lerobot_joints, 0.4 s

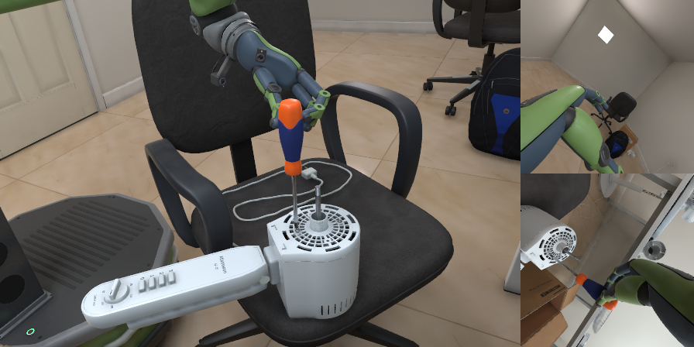R joints 101 60 27 123 27 -101 -108, 11 -720 771, -88 -43 -19, 47 -84 -28, 21, tips 26 49 144, 23 88 145, 6 83 146. L joints -21 51 0 139 -4 -83 56, 533 -87 1014, 38 -88 -27, -92 -36 -12, 118, tips 15 27 141, 23 -110 144, 6 -110 144. Torso joints 525. Camera -432 -980 987, 72 47 -52, 50 -86 -10
{"right_j1.pos": 100.6, "right_j2.pos": 60.4, "right_j3.pos": 26.6, "right_j4.pos": 123.3, "right_j5.pos": 26.5, "right_j6.pos": -101.1, "right_j7.pos": -107.7, "right_grip.pos": 18, "right_thumb_x.pos": 26.5, "right_thumb_y.pos": 49.3, "right_thumb_z.pos": 144.5, "right_index_x.pos": 23.1, "right_index_y.pos": 87.5, "right_index_z.pos": 145.4, "right_middle_x.pos": 5.9, "right_middle_y.pos": 82.8, "right_middle_z.pos": 146.5, "left_j1.pos": -20.8, "left_j2.pos": 51.5, "left_j3.pos": 0.2, "left_j4.pos": 139.0, "left_j5.pos": -4.3, "left_j6.pos": -82.8, "left_j7.pos": 55.8, "left_grip.pos": 100, "left_thumb_x.pos": 15.1, "left_thumb_y.pos": 27.5, "left_thumb_z.pos": 140.9, "left_index_x.pos": 23.2, "left_index_y.pos": -110.2, "left_index_z.pos": 143.8, "left_middle_x.pos": 6.1, "left_middle_y.pos": -110.3, "left_middle_z.pos": 143.7, "t1.pos": 524.9}

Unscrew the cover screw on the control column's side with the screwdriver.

{"right_j1.pos": 100.5, "right_j2.pos": 60.3, "right_j3.pos": 26.4, "right_j4.pos": 123.2, "right_j5.pos": 26.6, "right_j6.pos": -100.8, "right_j7.pos": -107.7, "right_grip.pos": 5, "right_thumb_x.pos": 27.1, "right_thumb_y.pos": 84.6, "right_thumb_z.pos": 131.9, "right_index_x.pos": 23.1, "right_index_y.pos": 65.4, "right_index_z.pos": 142.6, "right_middle_x.pos": 6.0, "right_middle_y.pos": 67.6, "right_middle_z.pos": 142.7, "left_j1.pos": -20.8, "left_j2.pos": 51.4, "left_j3.pos": 0.2, "left_j4.pos": 139.0, "left_j5.pos": -4.3, "left_j6.pos": -82.8, "left_j7.pos": 55.9, "left_grip.pos": 100, "left_thumb_x.pos": 15.1, "left_thumb_y.pos": 27.5, "left_thumb_z.pos": 140.9, "left_index_x.pos": 23.2, "left_index_y.pos": -110.2, "left_index_z.pos": 143.8, "left_middle_x.pos": 6.1, "left_middle_y.pos": -110.3, "left_middle_z.pos": 143.7, "t1.pos": 524.8}
